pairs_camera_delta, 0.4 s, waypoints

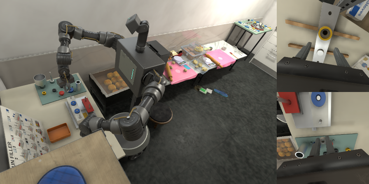R -540 -16 1282, -18 68 71, -72 40 -57, 18. L -302 365 1057, -17 68 71, -68 44 -59, 72. Base. Camera 1118, 17 -69 -71

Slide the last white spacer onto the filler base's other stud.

R: position x=+33 y=+20 z=-34 rotation rx=-0.1 ry=+0.1 rz=+0.0 grip=-18 | L: position x=+0 y=+0 z=+0 | base forward=+0 left=+0 turn_left=+0.0
